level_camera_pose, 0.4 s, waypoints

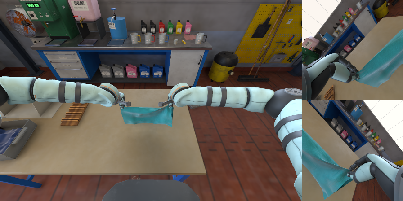R 104 473 407, 0 100 0, 0 0 100, 0, tips 14 38 102, 18 47 105, 3 41 102. L -154 471 407, 0 100 0, 0 0 -100, 0, tips 12 -31 105, 18 -43 106, 4 -41 105. Base. Head 0 45. Camera 1503, 0 72 69, 100 0 0
R526618352500600500500500600000t500500500i500500500m500500500 L461618352500600500500500400000t500500500i500500500m500500500 B500500500 E500500

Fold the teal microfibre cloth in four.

Rt504529481i499476487m501494496 L461617352500600500500500400000t506461476i497527484m500513491
